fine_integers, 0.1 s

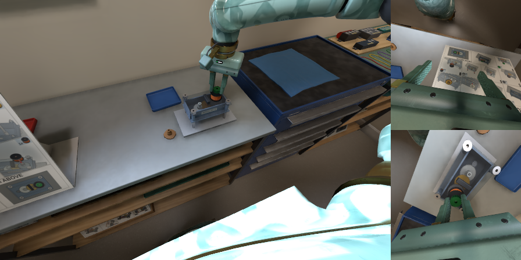R 513 -236 953, 0 0 -100, 68 73 0, 25. L 402 337 1106, 0 -1 -100, 1 100 -1, 110. Base. Head -21 55. Camera 169 -26 1278, 53 -20 -82, -36 -93 0
51259,-23641,95320,-11539,-29202,-67,2467,40205,33671,110567,135,31410,-128,11000,0,0,0,-3669,9628

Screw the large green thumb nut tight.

51285,-23641,95371,-11697,-29229,-64,3967,40205,33673,110563,135,31410,-130,11000,12,6,-2,-3669,9628
